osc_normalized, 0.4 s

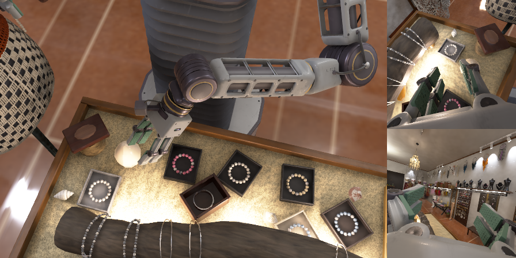R 494 -136 1320, 57 78 26, 82 -55 -12, 112. L 557 -18 911, 44 -42 -79, -70 -71 -1, 46. Camera 842 172 1680, -42 -11 -90, -25 97 0

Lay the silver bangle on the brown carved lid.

[-0.001, 0.004, 0.001, 0.000, 0.000, 0.000, -1.00, 0.105, 0.559, -0.030, 0.058, 0.051, 0.022, 0.17]
